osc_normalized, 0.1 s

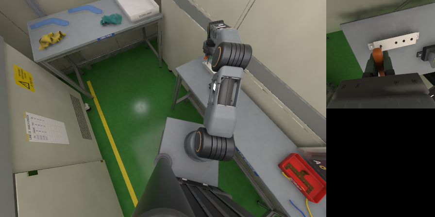R 665 -2 89, 2 -21 -98, -74 -66 12, 15. Base. Camera -5 179 667, 35 8 -93, 22 -98 0

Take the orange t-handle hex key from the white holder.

[0.000, 0.006, 0.036, 0.000, 0.000, 0.000, 1.00, 0.000, 0.000, 0.000]
